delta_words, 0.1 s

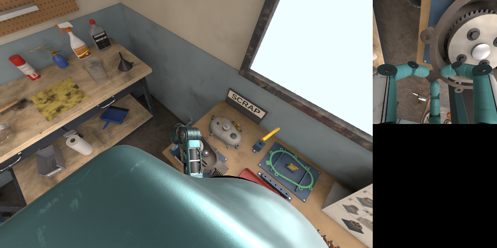R -42 761 333, -12 99 0, 45 5 -89, 24, tips 0 -20 136, 17 10 136, -18 10 137. Base. Camera 864, 0 86 52, 100 0 0

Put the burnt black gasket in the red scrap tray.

R right 1 up 7 away 1 tipleft 2 close 2t500500500i500500500m501499499
